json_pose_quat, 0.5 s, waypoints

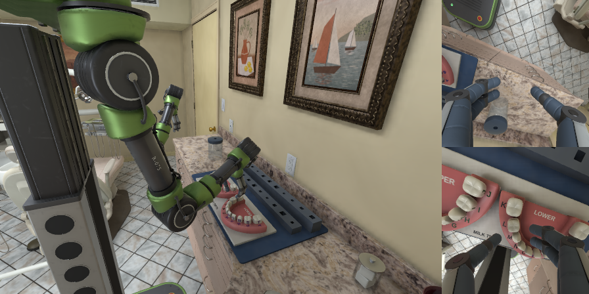R 457 17 109, 4 1 -100, 43 -90 1, 46, tips 0 -32 145, 12 31 146, -12 31 146. L 303 555 269, 5 9 -99, -31 95 7, 50, tips 0 34 146, 12 -33 146, -12 -33 146. Base. Camera 108 -679 634, 35 86 -37, 93 -38 1
{"right": {"position": [0.457, 0.017, 0.109], "rotation": [0.000, -0.976, -0.219, -0.019], "gripper": 0.046, "thumb": [0.000, -0.032, 0.145], "index": [0.012, 0.031, 0.146], "middle": [-0.012, 0.031, 0.146]}, "left": {"position": [0.303, 0.555, 0.269], "rotation": [0.034, -0.157, 0.986, 0.039], "gripper": 0.050, "thumb": [0.000, 0.034, 0.146], "index": [0.012, -0.033, 0.146], "middle": [-0.012, -0.033, 0.146]}, "base": [0.000, 0.000, 0.000]}

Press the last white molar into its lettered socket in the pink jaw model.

{"right": {"position": [0.446, -0.011, 0.167], "rotation": [0.024, -0.973, -0.218, -0.075], "gripper": 0.049, "thumb": [0.000, -0.033, 0.145], "index": [0.012, 0.032, 0.146], "middle": [-0.012, 0.033, 0.146]}, "left": {"position": [0.303, 0.554, 0.268], "thumb": [0.000, 0.033, 0.145]}}
